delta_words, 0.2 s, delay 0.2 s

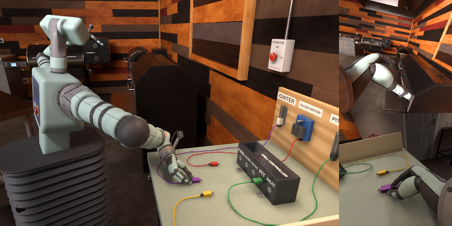R 72 517 694, 78 59 -21, -30 5 -95, 4, tips 13 28 105, 14 52 106, 5 37 62. L -448 95 1549, 68 51 53, 52 18 -83, 81, tips 13 10 103, 18 -89 104, 3 -89 105. Base. Camera 527, 0 35 94, 100 1 0

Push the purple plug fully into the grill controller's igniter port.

R down 2 away 1 tipaway 0 close 4t501511496i501488495m500500497 L right 0 tipaway 0 B500500500
